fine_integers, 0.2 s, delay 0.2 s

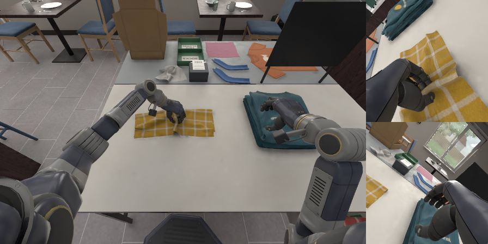R 469 -254 1021, 40 7 -91, 90 15 40, 52, tips 15 13 124, 21 80 126, 4 80 125, -13 81 122, -27 83 109. L 588 84 815, 1 -2 -100, -15 99 -2, 12, tips 15 -35 123, 21 -62 125, 4 -63 125, -12 -60 122, -28 -62 109. Base. Head 5 52. Camera 108 6 1430, 61 5 -79, 9 -100 0
46863,-25395,102107,18325,21666,4594,5170,1491,1347,12442,2080,8001,12582,386,8033,12528,-1273,8079,12153,-2746,8314,10942,58844,8412,81512,-2288,31287,-256,1201,1543,-3524,12349,2126,-6158,12495,422,-6291,12506,-1243,-5994,12182,-2772,-6172,10924,0,0,0,873,9066

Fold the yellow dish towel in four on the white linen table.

46888,-25377,102106,18328,21671,4584,5179,1500,1324,12443,2085,8052,12597,383,8073,12520,-1276,8060,12151,-2746,8382,10939,58813,8489,81269,-2285,31305,-197,0,1687,-5353,11730,2046,-5036,12135,410,-5556,12309,-1242,-5598,12179,-2778,-5782,10923,-13,-8,1,864,9066
